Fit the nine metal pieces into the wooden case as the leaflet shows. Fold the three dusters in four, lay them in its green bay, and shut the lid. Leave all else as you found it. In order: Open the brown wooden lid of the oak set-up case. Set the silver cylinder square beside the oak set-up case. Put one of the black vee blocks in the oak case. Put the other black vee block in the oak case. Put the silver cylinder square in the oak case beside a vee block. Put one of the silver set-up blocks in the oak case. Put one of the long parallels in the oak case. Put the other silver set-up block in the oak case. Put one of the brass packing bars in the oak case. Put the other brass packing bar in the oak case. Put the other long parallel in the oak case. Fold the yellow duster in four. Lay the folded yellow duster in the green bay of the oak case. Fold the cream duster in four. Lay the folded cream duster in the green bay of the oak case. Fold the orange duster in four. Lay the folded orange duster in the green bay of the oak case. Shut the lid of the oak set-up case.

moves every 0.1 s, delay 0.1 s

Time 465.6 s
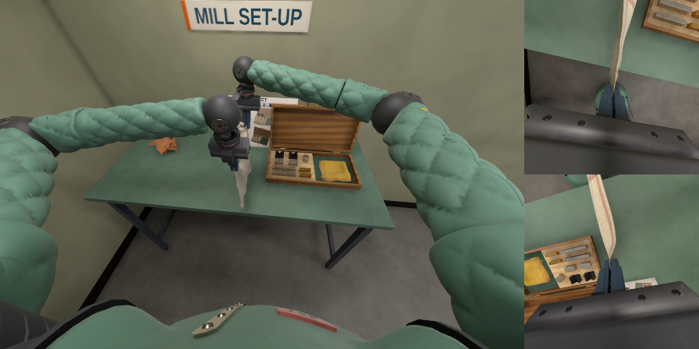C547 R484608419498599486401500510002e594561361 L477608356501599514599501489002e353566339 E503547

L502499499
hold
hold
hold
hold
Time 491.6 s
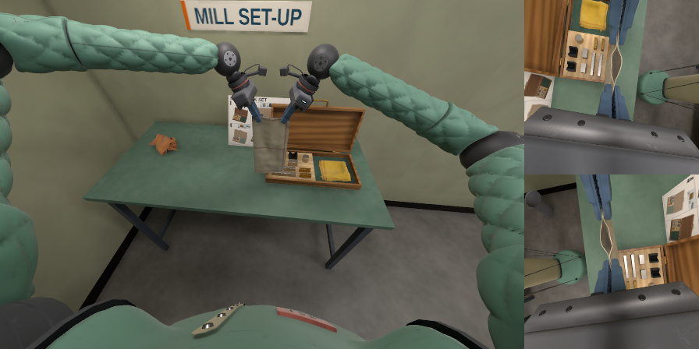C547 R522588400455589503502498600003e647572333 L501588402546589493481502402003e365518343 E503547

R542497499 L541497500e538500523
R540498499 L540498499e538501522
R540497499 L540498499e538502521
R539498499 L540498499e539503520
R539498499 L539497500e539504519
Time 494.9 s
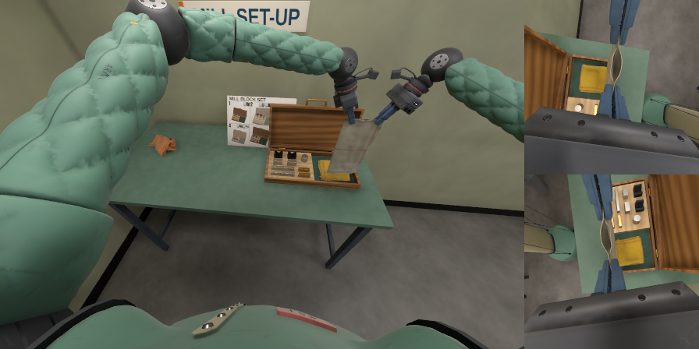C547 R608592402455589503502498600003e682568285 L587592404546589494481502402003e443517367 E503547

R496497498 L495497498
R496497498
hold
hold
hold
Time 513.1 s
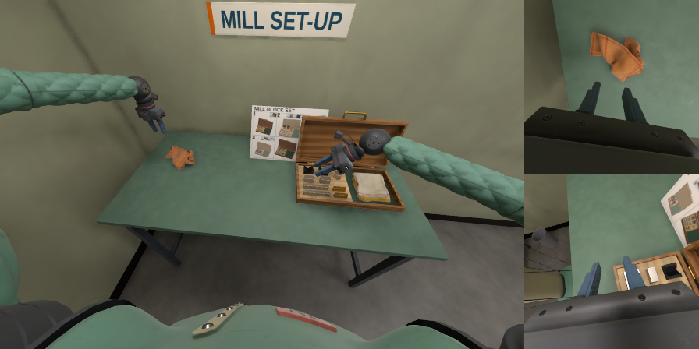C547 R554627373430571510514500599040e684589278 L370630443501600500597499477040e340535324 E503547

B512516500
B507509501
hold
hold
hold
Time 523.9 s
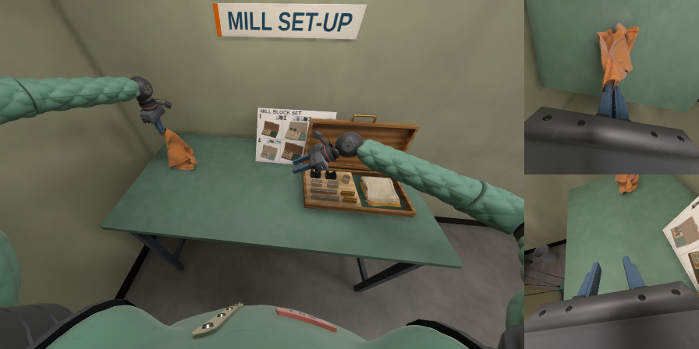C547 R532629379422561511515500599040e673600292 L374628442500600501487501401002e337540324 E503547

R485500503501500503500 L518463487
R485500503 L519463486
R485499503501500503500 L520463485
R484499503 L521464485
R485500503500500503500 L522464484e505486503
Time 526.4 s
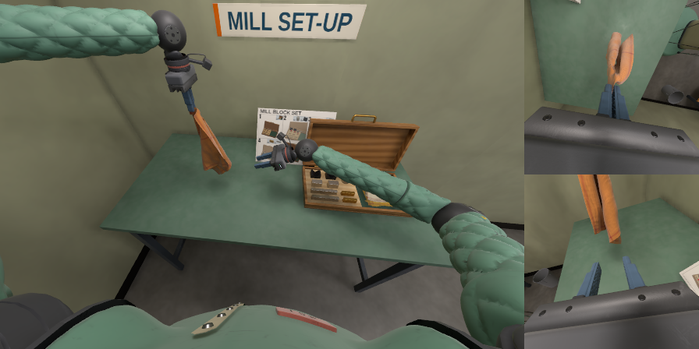C547 R494633390410543513515500599040e647620311 L438578400500600500490500401002e340515320 E503547

hold
hold
hold
hold
hold
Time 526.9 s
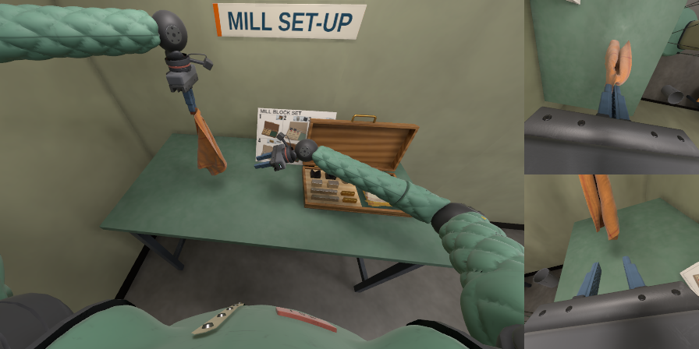C547 R494633390410543513515500599040e647620311 L439578400500600500490499401002e341515320 E503547

L502499498
hold
hold
hold
hold
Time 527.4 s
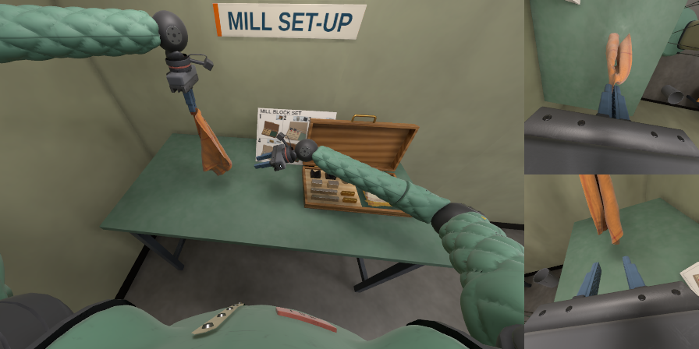C547 R494633390410543513515500599040e647620311 L439578400500600500490499401002e341515320 E503547

hold
B496496500
B489487500
L503497497 B481476500
B473466500
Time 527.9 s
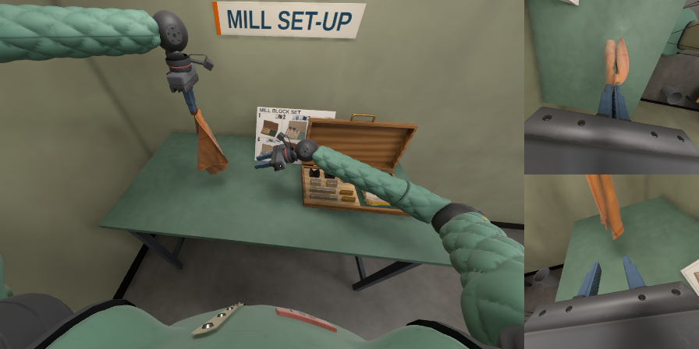C547 R495633389411543513515500599040e648620310 L440579399500600499490499401002e342514319 E503547

B467458500
B462452500
B459449500
B458448499
B460451499
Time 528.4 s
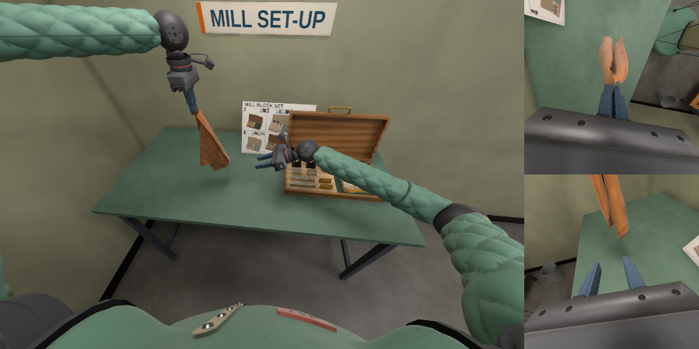C547 R494632390410542513515500599040e645620313 L439577400499600500489500401002e338514323 E503547

B463455499
B469462500
B477470500
B485480500
B493491499
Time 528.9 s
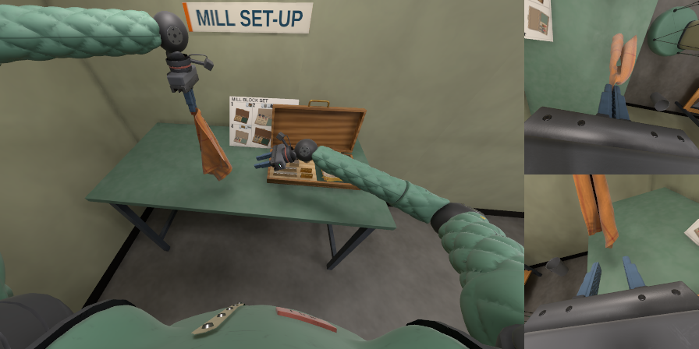C547 R493632391410542513515500599040e644621314 L439577401499600500490500401002e339515323 E503547

hold
hold
hold
hold
hold
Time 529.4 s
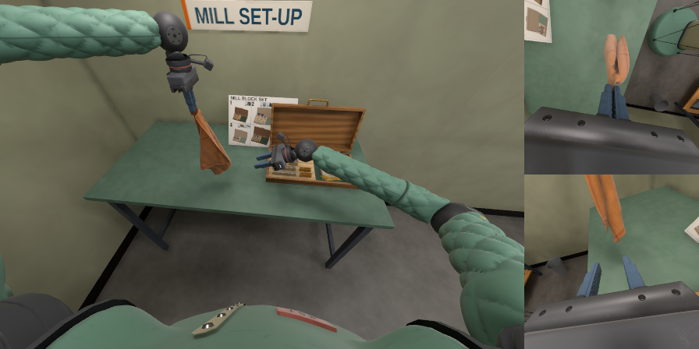C547 R494633390411543513515500599040e647620311 L439578400500600499490499401002e342515320 E503547

hold
hold
hold
hold
hold
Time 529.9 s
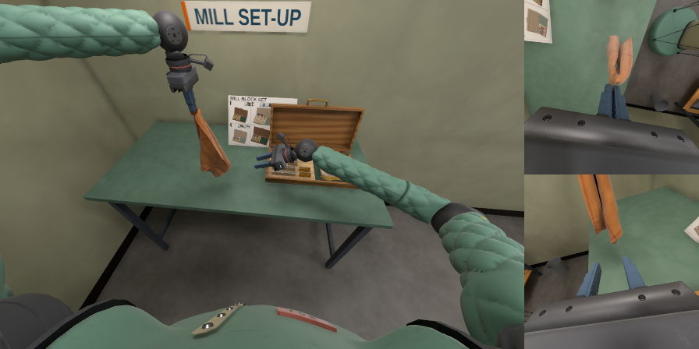C547 R494633390410542513515500599040e647620311 L439578400500600500490499401002e341515320 E503547

hold
hold
hold
hold
hold
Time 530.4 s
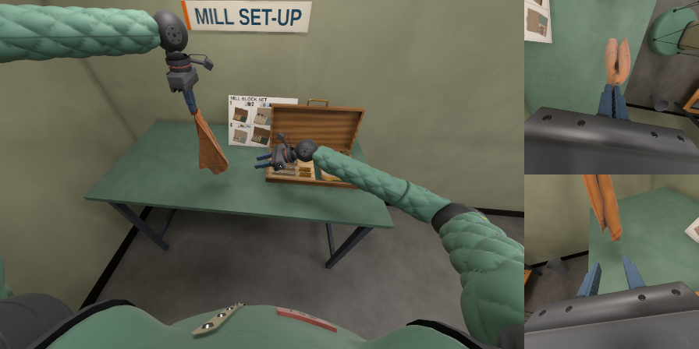C547 R494633390410543513515500599040e647620311 L439578400500600500490500401002e341515320 E503547

hold
hold
hold
hold
hold
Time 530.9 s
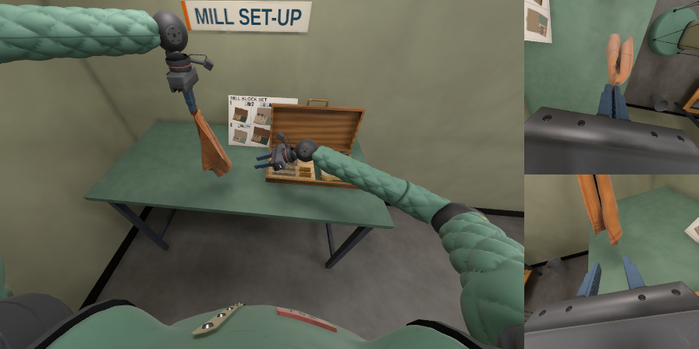C547 R494633390410543513515500599040e647620311 L439578400500600499490499401002e341515320 E503547

hold
hold
hold
hold
hold
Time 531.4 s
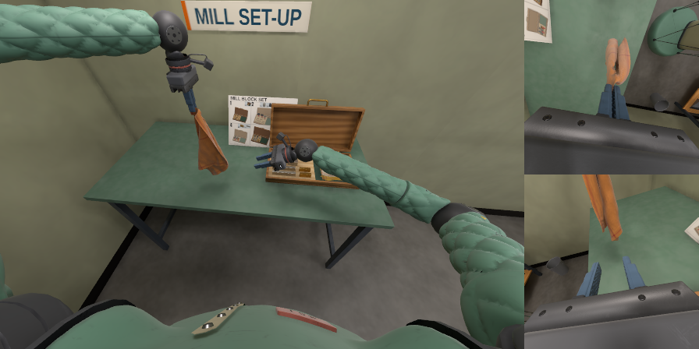C547 R494633390410543513515500599040e647620311 L439578400500600500490499401002e341515320 E503547

hold
hold
hold
hold
hold
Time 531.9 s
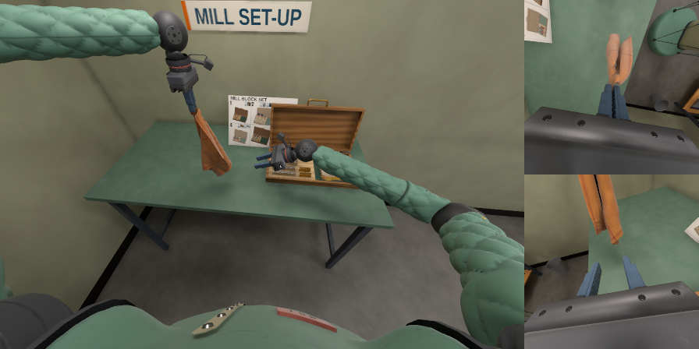C547 R494633390410543513515500599040e647620311 L439578400500600500490499401002e341515320 E503547

hold
hold
hold
hold
hold
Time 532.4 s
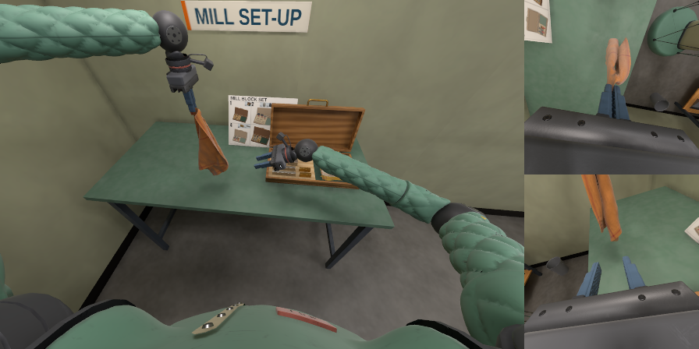C547 R494633390410543513515500599040e647620311 L439578400500600500490499401002e341515320 E503547

hold
hold
hold
hold
hold
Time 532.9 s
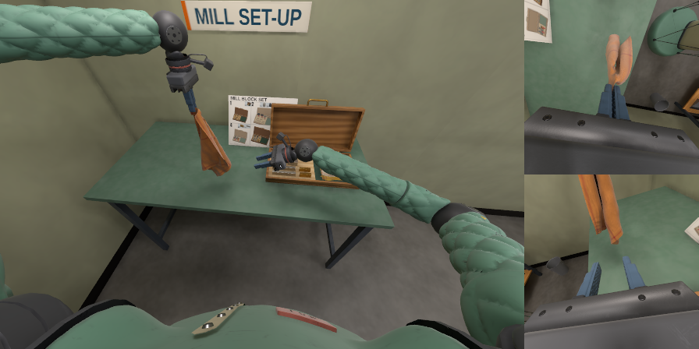C547 R494633390410543513515500599040e647620311 L439578400500600500490499401002e341515320 E503547

hold
hold
hold
hold
hold
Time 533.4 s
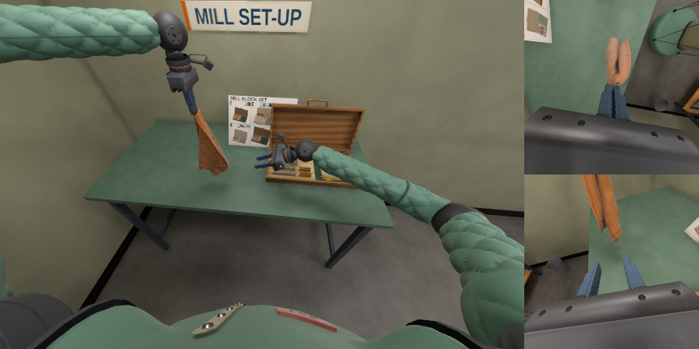C547 R494633390410543513515500599040e647620311 L439578400500600500490499401002e341515320 E503547

hold
hold
hold
hold
hold
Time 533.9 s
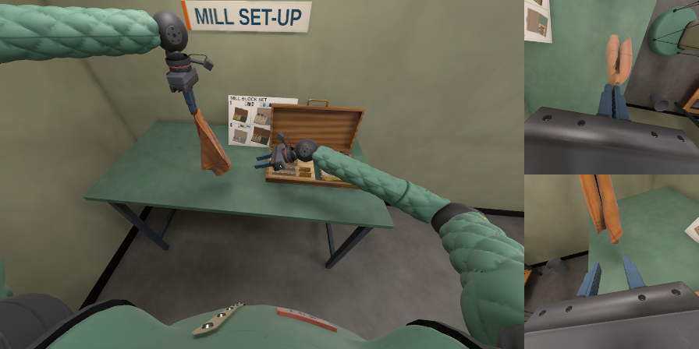C547 R494633390410543513515500599040e647620311 L439578400500600500490499401002e341515320 E503547

hold
hold
hold
hold
hold
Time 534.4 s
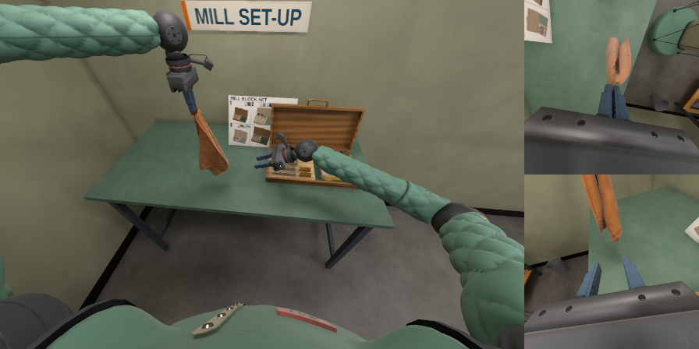C547 R494633390410543513515500599040e647620311 L439578400500600500490499401002e341515320 E503547

hold
hold
hold
hold
hold
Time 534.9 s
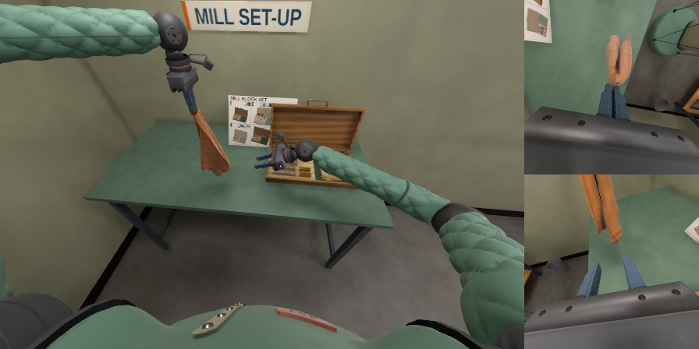C547 R494633390410543513515500599040e647620311 L439578400500600500490499401002e341515320 E503547

hold
hold
hold
hold
hold
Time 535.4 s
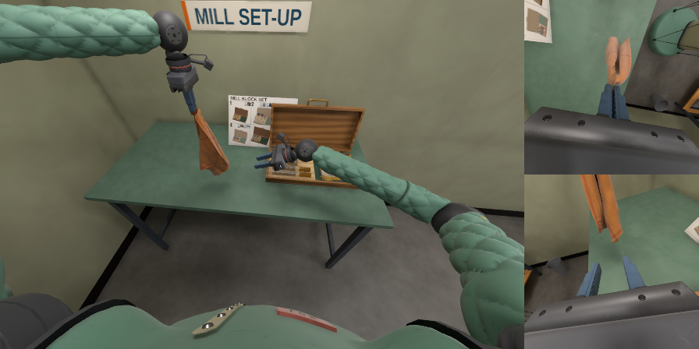C547 R494633390410543513515500599040e647620311 L439578400500600500490499401002e341515320 E503547

hold
hold
hold
hold
hold
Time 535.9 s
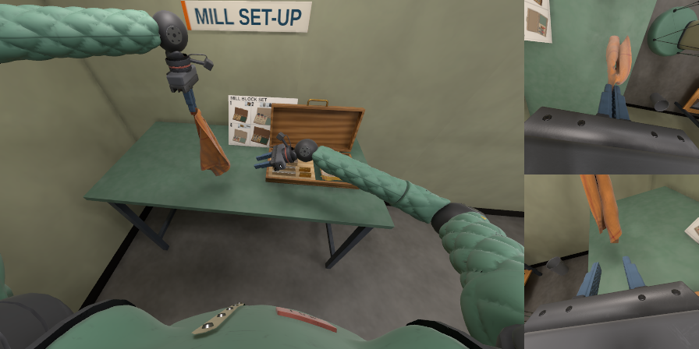C547 R494633390410543513515500599040e647620311 L439578400500600500490499401002e341515320 E503547

hold
hold
hold
hold
hold
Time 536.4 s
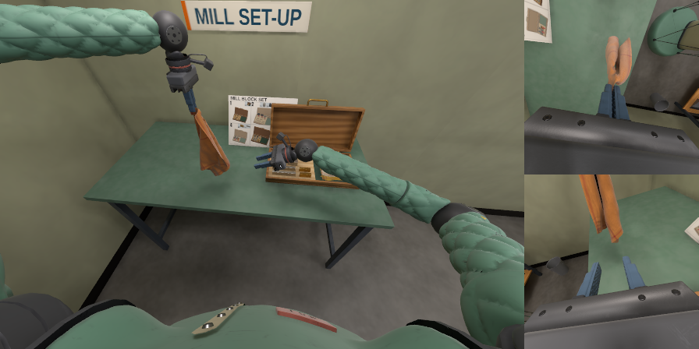C547 R494633390410543513515500599040e647620311 L439578400500600500490499401002e341515320 E503547

hold
hold
hold
hold
hold
hold
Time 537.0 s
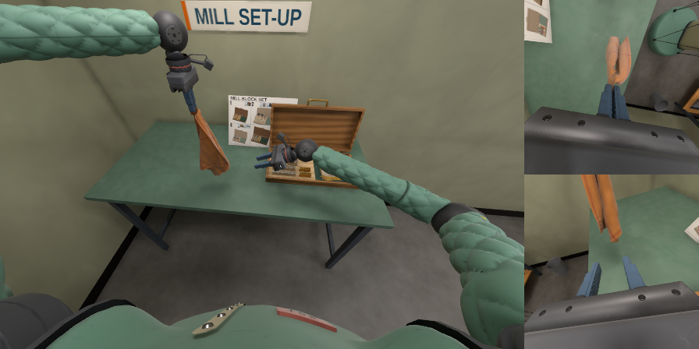C547 R494633390410543513515500599040e647620311 L439578400500600500490499401002e341515320 E503547

hold
hold
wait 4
R499498498500502500500
R496498496501505501500
R492498494501508502500
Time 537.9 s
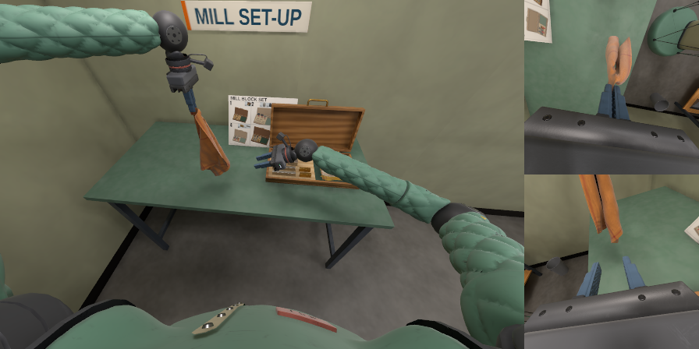C547 R494633390411543514515500599040e647620311 L439578400500600500490499401002e341515320 E503547

R489498493501510502500
R486497492502512503500
R484497491502514503500
R483496490502515504500
R483496490502515504500
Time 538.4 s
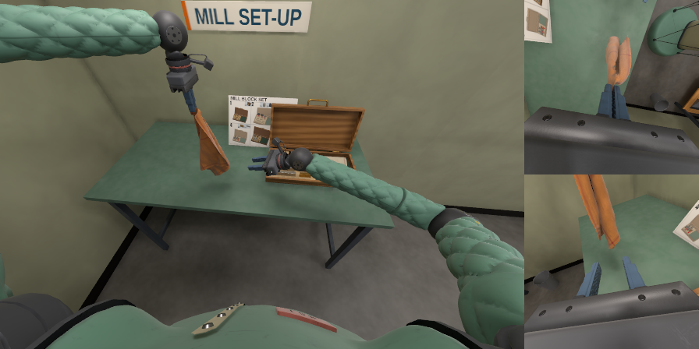C547 R487632387413539532534499594040e644626309 L439578400500600500490499401002e341515320 E503547

R484497490503516504500
R484496490503516503500
R484496490502516503500
R485496491502516503500
R485497491503516504500
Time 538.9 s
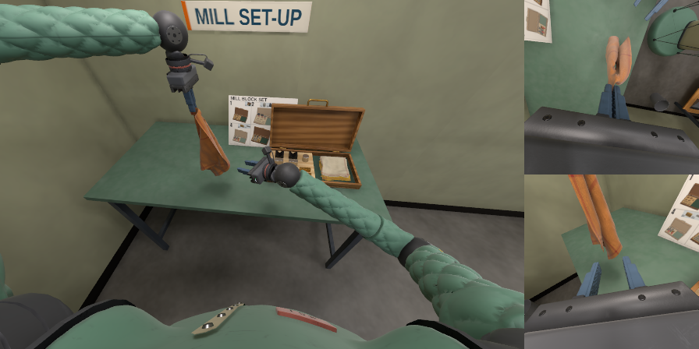C547 R479631383423532555558498581040e626653296 L439578400500600500490499401002e341515321 E503547

R485497490503516504500
R487497491502514503500
R489497491502512503500
R493497494502509502500
R496498495501507501500
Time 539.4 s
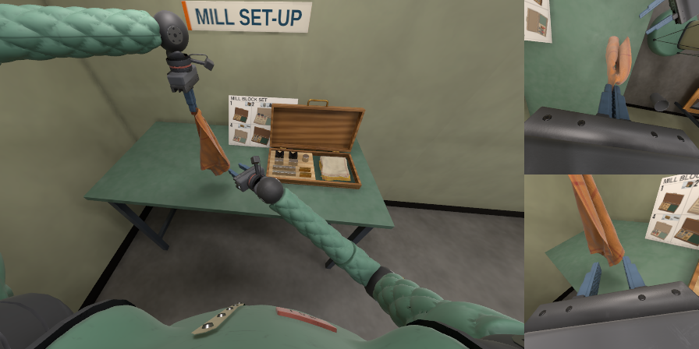C547 R472630379438526574577500564040e601673279 L439578401500600500490500401002e342515321 E503547

R498498497
hold
hold
R500498500501499500500
R500498500502497500500
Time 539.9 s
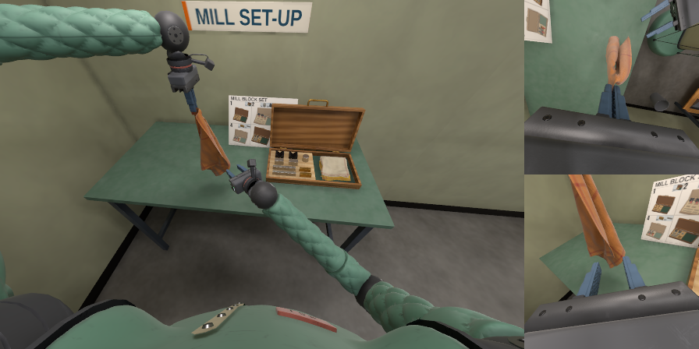C547 R470630378442525578580500559040e595677275 L440578401500600499490499401002e342515321 E503547

R499499501503495499500
R499500502503493499497
R500500503504491499500
R500500504504490498500
R499500504504489498500
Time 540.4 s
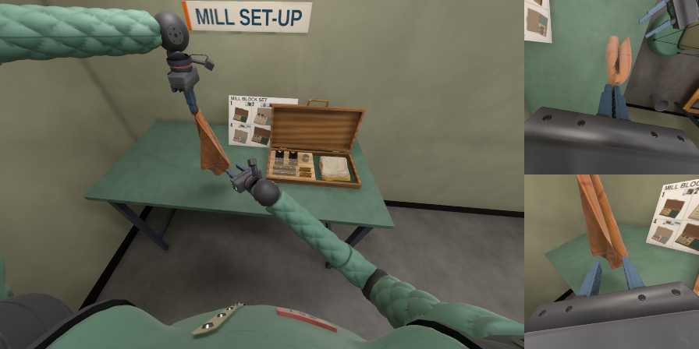C547 R470630380436522573574496567037e602672280 L440578401500600500490500401002e342515321 E503547

R498499504505489498497
R498500504505489498500
R498501503505489498500
R498500503505489498500
R499500503505489498497
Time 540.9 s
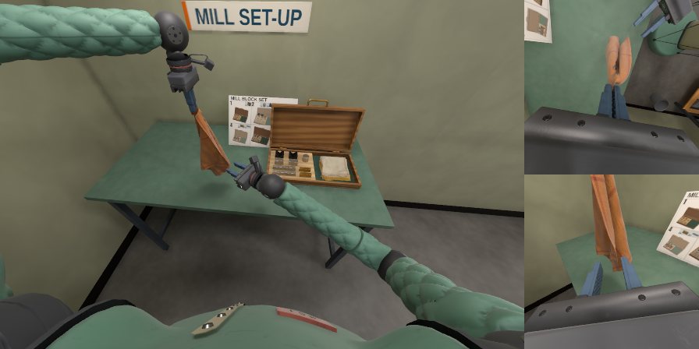C547 R468631382424519562560487579034e616661292 L439578401500600499490499401002e342515321 E503547

R499500503504489498500
R498500502504489498500
R496501504504491498500
R492501506503494499500
R488501508
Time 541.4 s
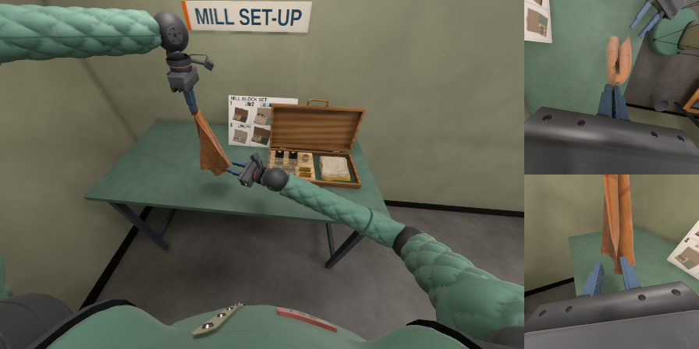C547 R466632384414517548545479587031e626645306 L439578401500600499490499401002e341515321 E503547

R485501508
R485502507500499500500
R487501505
R491501504
R494500502
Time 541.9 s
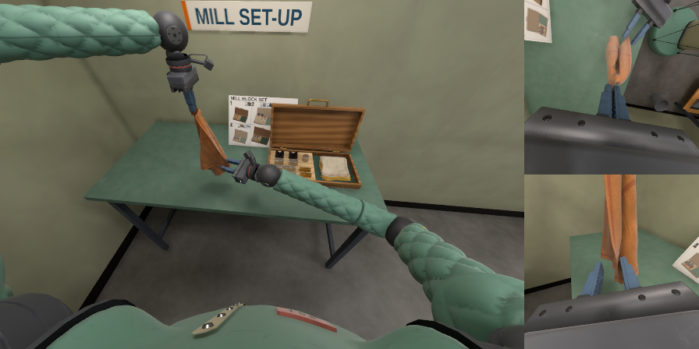C547 R459633389413517546542477588031e621643313 L439578400500600500490499401002e342515320 E503547

hold
hold
hold
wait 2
R501499499500500500489
hold
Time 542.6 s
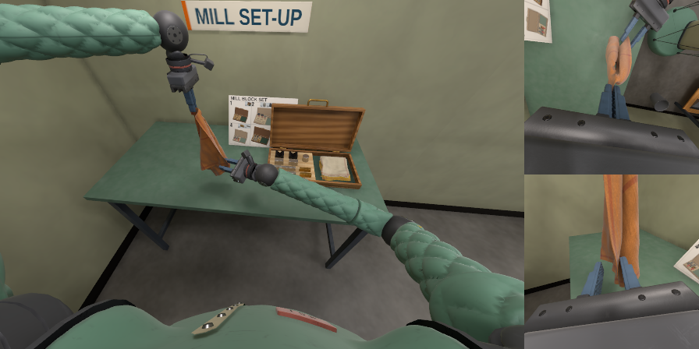C547 R457633389413517546542477588031e619643314 L439578400500600500490499401002e341515321 E503547

hold
hold
R501498499500500500490
hold
R500498499500500500495
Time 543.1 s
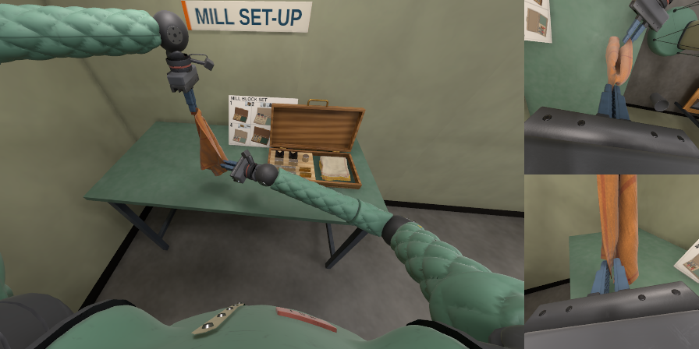C547 R457633390413517546542478588010e619643314 L439578400500600500490499401002e341515321 E503547

R500499498500500500495
hold
hold
hold
R501498499
hold
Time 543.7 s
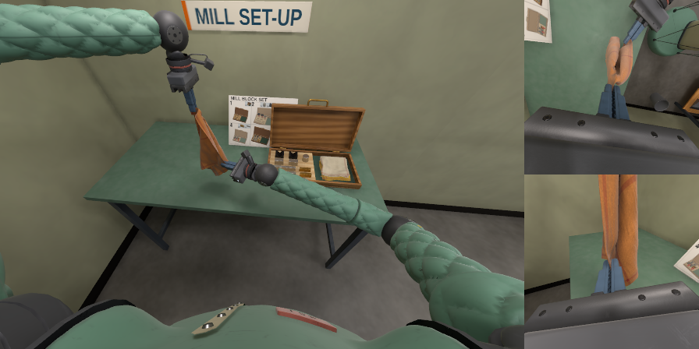C547 R457634389413518546542478588002e619643314 L439578400500600500490499401002e341515321 E503547

hold
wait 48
R502497500500499499500 L502498496500499500500
R503496501498497497500 L503497494500497500500
R505494503497495494500 L504495491500495500500
R506494504496493492500 L505493489500493500500
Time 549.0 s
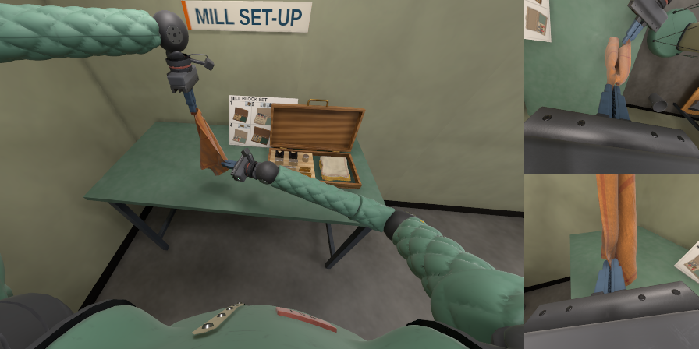C547 R458633390412521543539478589002e621639316 L440578399500600499492499400002e341515320 E503547

R508494506495491490500e517424547 L505493487500492500500
R509493507495490488500e513419546 L506493486500492500500
R510491508495489487500e508421541 L506493484500491500500
R510491506495489487500e501433533 L507493484500490500500
R510489507495488487500e497440528 L507493484500490500500
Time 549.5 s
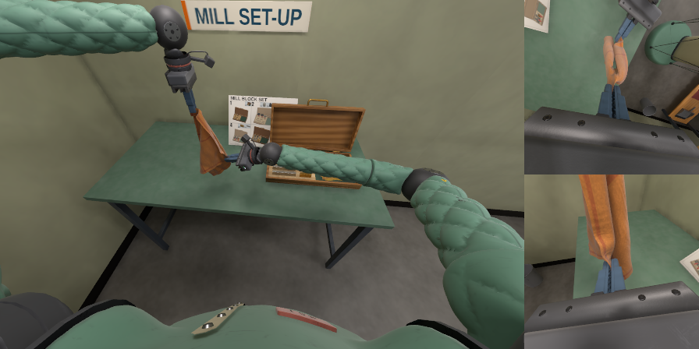C547 R462630394412540527520480596002e628607335 L442575393500600500507500400002e340513318 E503547

R509490506496488487500e493451523 L507493485500490500500
R509490506497488488500e491465517 L507494485500490500500
R509490505497489488500 L508496485500490500500
R509489506498489488500 L508497486500490500500
R509489507498489488500 L508497486500490500500
